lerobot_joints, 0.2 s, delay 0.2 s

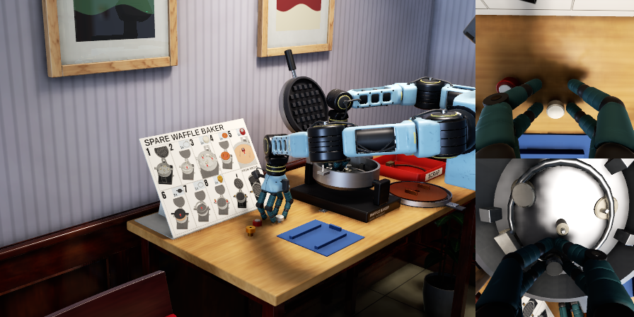R joints 93 4 -95 65 -85 86 81, 521 28 127, 0 1 -100, -94 34 0, 0, tips 19 -7 131, 19 5 131, -19 18 131, -19 -20 131. L joints 83 43 -99 73 -91 75 -60, 559 281 18, 0 0 -100, -1 -100 0, 32, tips 19 24 131, 19 -24 131, -19 -24 131, -19 24 131. Torso joints 663. Base. Camera -495 1502 664, 68 -68 -28, -71 -71 1
{"right_j1.pos": 93.1, "right_j2.pos": 3.7, "right_j3.pos": -95.1, "right_j4.pos": 64.8, "right_j5.pos": -85.0, "right_j6.pos": 86.4, "right_j7.pos": 80.9, "right_grip.pos": 0, "right_thumb_x.pos": 18.7, "right_thumb_y.pos": -7.4, "right_thumb_z.pos": 131.1, "right_index_x.pos": 18.6, "right_index_y.pos": 5.2, "right_index_z.pos": 131.0, "right_middle_x.pos": -18.6, "right_middle_y.pos": 18.2, "right_middle_z.pos": 131.2, "right_ring_x.pos": -18.6, "right_ring_y.pos": -20.0, "right_ring_z.pos": 131.1, "left_j1.pos": 82.7, "left_j2.pos": 43.2, "left_j3.pos": -98.8, "left_j4.pos": 72.7, "left_j5.pos": -91.4, "left_j6.pos": 75.1, "left_j7.pos": -60.2, "left_grip.pos": 29, "left_thumb_x.pos": 18.6, "left_thumb_y.pos": 24.3, "left_thumb_z.pos": 131.0, "left_index_x.pos": 18.6, "left_index_y.pos": -24.2, "left_index_z.pos": 131.0, "left_middle_x.pos": -18.6, "left_middle_y.pos": -24.1, "left_middle_z.pos": 130.8, "left_ring_x.pos": -18.6, "left_ring_y.pos": 24.2, "left_ring_z.pos": 130.7, "t1.pos": 662.5, "forward.pos": 0.0, "left.pos": 0.0, "turn_left.pos": 0.0}

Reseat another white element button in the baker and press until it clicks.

{"right_j1.pos": 93.2, "right_j2.pos": 3.7, "right_j3.pos": -95.0, "right_j4.pos": 64.6, "right_j5.pos": -85.0, "right_j6.pos": 86.5, "right_j7.pos": 80.9, "right_grip.pos": 0, "right_thumb_x.pos": 18.7, "right_thumb_y.pos": -4.2, "right_thumb_z.pos": 130.0, "right_index_x.pos": 18.6, "right_index_y.pos": 0.8, "right_index_z.pos": 128.8, "right_middle_x.pos": -18.6, "right_middle_y.pos": 11.7, "right_middle_z.pos": 129.9, "right_ring_x.pos": -18.6, "right_ring_y.pos": -15.1, "right_ring_z.pos": 129.7, "left_j1.pos": 82.7, "left_j2.pos": 43.1, "left_j3.pos": -98.8, "left_j4.pos": 72.7, "left_j5.pos": -91.4, "left_j6.pos": 75.1, "left_j7.pos": -60.2, "left_grip.pos": 29, "left_thumb_x.pos": 18.6, "left_thumb_y.pos": 24.3, "left_thumb_z.pos": 131.1, "left_index_x.pos": 18.6, "left_index_y.pos": -24.6, "left_index_z.pos": 131.2, "left_middle_x.pos": -18.6, "left_middle_y.pos": -24.5, "left_middle_z.pos": 130.9, "left_ring_x.pos": -18.6, "left_ring_y.pos": 24.5, "left_ring_z.pos": 130.8, "t1.pos": 662.5, "forward.pos": 0.0, "left.pos": 0.1, "turn_left.pos": 0.0}
